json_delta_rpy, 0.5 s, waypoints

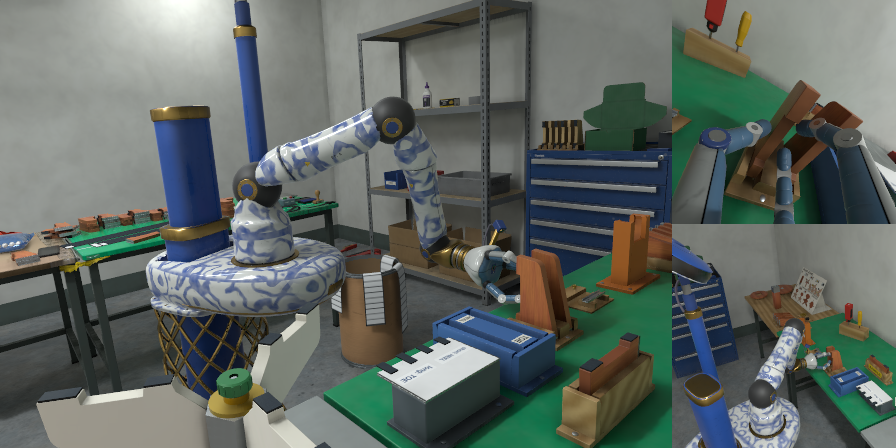R 632 124 92, 92 -37 -10, -37 -93 1, 34, tips 0 -25 146, 21 12 146, -22 13 146. Base. Camera 787 -804 431, -53 82 -22, 85 53 -8

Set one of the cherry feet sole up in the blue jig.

{"arm": {"position": {"x": 7.5, "y": -2.2, "z": -1.1}, "rotation": {"roll": 0.1, "pitch": 0.0, "yaw": 0.6}, "grip": 0.00, "thumb": {"thumb_x": 0.0, "thumb_y": 24.1, "thumb_z": -8.6}, "index": {"index_x": -26.2, "index_y": -16.2, "index_z": -13.8}, "middle": {"middle_x": 24.9, "middle_y": -15.3, "middle_z": -12.2}}}
